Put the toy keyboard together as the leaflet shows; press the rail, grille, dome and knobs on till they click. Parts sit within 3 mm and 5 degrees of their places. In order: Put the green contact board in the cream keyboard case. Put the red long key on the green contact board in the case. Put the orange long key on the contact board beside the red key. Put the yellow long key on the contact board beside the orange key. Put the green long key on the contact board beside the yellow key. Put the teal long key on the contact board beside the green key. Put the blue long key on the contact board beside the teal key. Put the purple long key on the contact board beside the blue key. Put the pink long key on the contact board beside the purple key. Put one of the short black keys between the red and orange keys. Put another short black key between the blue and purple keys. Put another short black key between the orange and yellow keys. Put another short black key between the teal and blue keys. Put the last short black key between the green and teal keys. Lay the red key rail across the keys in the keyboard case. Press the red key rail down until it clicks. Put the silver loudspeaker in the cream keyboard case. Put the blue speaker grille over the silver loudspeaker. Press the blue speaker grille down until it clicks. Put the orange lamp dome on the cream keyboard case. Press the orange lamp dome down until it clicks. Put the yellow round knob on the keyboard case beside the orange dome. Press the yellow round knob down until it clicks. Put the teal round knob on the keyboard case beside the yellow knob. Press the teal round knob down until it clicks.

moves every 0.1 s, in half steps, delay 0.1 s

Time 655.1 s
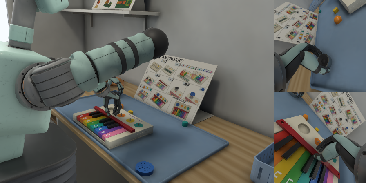C518 R479601477500600500577500564014t513526604i518553605m504552605e514520426 L471611574500600500406500534051t513492605i518428606m503428605e390567543

Lt500496500i500505500m500505500
Lt500501500i500499500m500505500
Lt500496500i500503500m500501500
Lt500489498i500506499m500502499
Lt501482497i500511499m500504499
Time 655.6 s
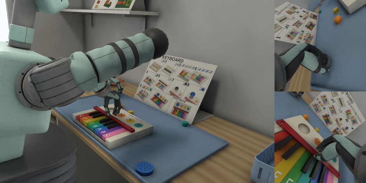C518 R479601477500600500577500564014t513526604i518553605m504552605e514520426 L471611574500600500406500534046t513491605i518432605m503432605e390567543

hold
R501496496498498501500 L499494496t501483498i499512499m500507499
R507486485496490506500 L499476496
R514476468491482511500t500497500i500503500m500504500 L500454494
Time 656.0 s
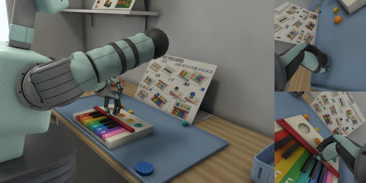C518 R479601476499600499576501565014t513526604i518553605m504552605e515520426 L471611574500600500406500534043t513488604i518433606m503432605e390567543

R527478442480466517500t500491500i500509500m500509500 L502432482t501483497
R539484423472452522500t500486500i500514500m500514500 L501424466
R542486414469446521500t500483500i500517500m500517500 L503448434
R542488412472444518500t500481500i500518500m500518500 L504478408
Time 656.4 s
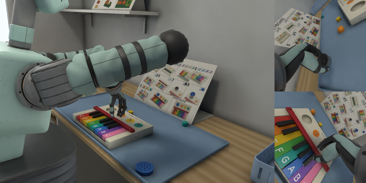C518 R486597463489598481553522582033t513517604i518563605m504562605e525520406 L472597568500600500406500534043t513489605i517433606m503433605e387562544

R541490410475442513500t500484500i500515500m500515500 L504494399
R541492408479442507500m500510500 L505498397
R540496406490442501500 L504498395
R541498404500442500500 L504498395
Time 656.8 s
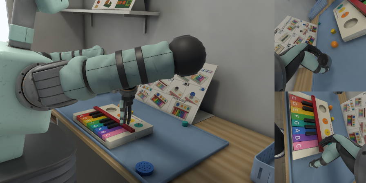C518 R495595443494592462512539591068t512499605i518579606m504580605e530521380 L473596547500600501406500534043t513489604i517433606m503433605e381562545

R541500402509442501500 L506498392
R541504402518442504500 L506496394
R541508402526442508500 L505496397
R539510404532444512500 L504498401
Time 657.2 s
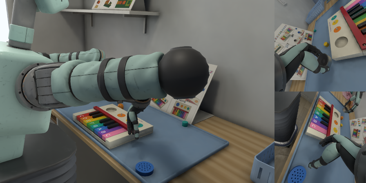C518 R504596422508596473470528591070t512498604i518580606m504580605e523523349 L474596524500600501406500534043t513489604i517433606m503433605e381562545

R539520411533448516500 L504500406
R539530421530454519500 L503504415
R526536451519470513500 L502516442
R509536482508488504500 L502524474
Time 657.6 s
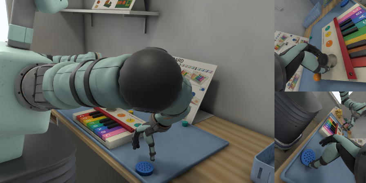C518 R512602404501600498438502578070t512498604i518580606m504580605e508522329 L475598504500600501406500534043t513489604i517433606m503433605e387564544

R499522496502496499500 L499518492
R496504499500498500500
hold
hold
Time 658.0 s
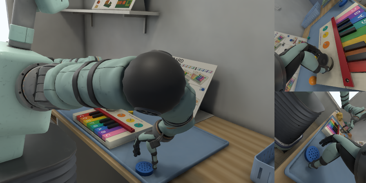C518 R513606403500600500435500576070t512498604i518580606m504580605e509523330 L475601502500600500406500534043t513489604i517433606m503433605e389567543

hold
hold
L496498501
R499496503 L495498504
L497498503
